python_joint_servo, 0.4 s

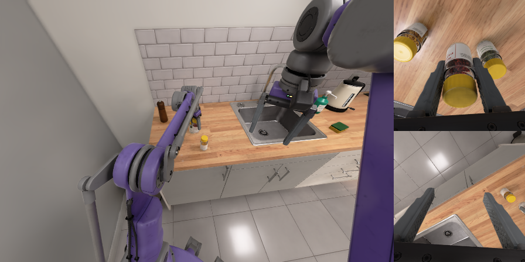R joints -29 14 36 -4 83 29, 350 0 1304, 0 0 -100, 0 100 0, 80. L joints 20 19 89 8 74 -33, 527 347 1030, 17 -4 -98, 21 98 0, 43. Torso joints 288. Camera 28 42 1569, 61 36 -71, 52 -86 0
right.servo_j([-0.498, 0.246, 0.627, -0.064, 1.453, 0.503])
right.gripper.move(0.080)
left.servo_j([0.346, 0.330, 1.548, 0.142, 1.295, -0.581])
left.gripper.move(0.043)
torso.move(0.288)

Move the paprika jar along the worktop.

left.servo_j([0.475, 0.200, 1.721, 0.172, 1.319, -0.711])
left.gripper.move(0.033)
